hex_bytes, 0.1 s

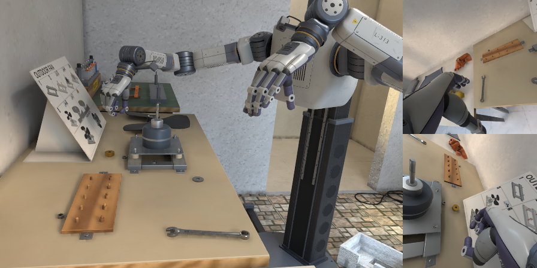R -265 315 1128, 0 100 -1, -41 -1 -91, 10, tips 17 29 106, 18 64 108, 6 43 74, -10 41 66, -21 39 59. L 157 156 707, 0 100 0, 85 0 52, 96, tips 15 12 123, 21 -106 124, 4 -106 125, -13 -107 122, -28 -104 102. Base. Camera 414, 2 31 95, 100 -6 0

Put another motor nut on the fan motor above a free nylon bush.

85985B8367FF803772E24800800800800800800800800800800800800800800800800800800800800800000800800800800800800800800800800800800800800800800800800
